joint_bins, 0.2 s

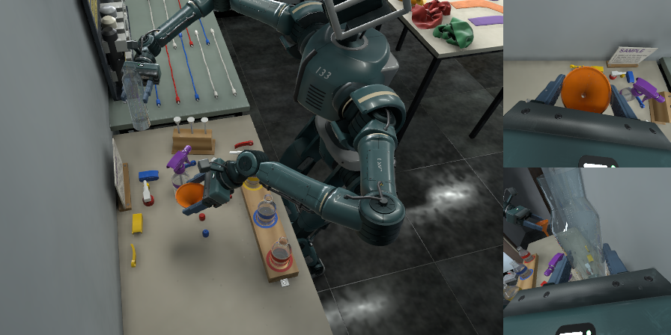R joints 101 43 -124 72 21 45 71, 624 -151 303, 35 91 -21, 94 -35 2, 55. L joints 109 66 -114 122 -127 47 -123, 526 231 271, 72 -20 -67, -28 -96 -1, 79. Torso joints 403. Base. Camera 564 803 1087, -21 -60 -78, -96 28 4

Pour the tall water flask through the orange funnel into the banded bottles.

110 125 134 118 130 131 116 115 128 128 128 128 128 128 128 170 128 128 128 128
